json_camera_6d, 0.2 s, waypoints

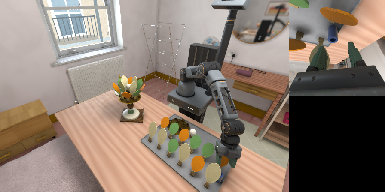R 393 326 690, -4 97 24, 99 8 -14, 52. Base. Camera 1573, -1 -84 -54
{"arm": {"position": [0.393, 0.326, 0.690], "rotation": [0.151, -0.231, 0.961, 0.988, 0.076, -0.137], "gripper": 0.052}, "base": [0.000, 0.000, 0.000]}

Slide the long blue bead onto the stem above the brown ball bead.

{"arm": {"position": [0.391, 0.336, 0.694], "rotation": [0.146, -0.227, 0.963, 0.988, 0.074, -0.133], "gripper": 0.052}, "base": [0.000, 0.000, 0.000]}
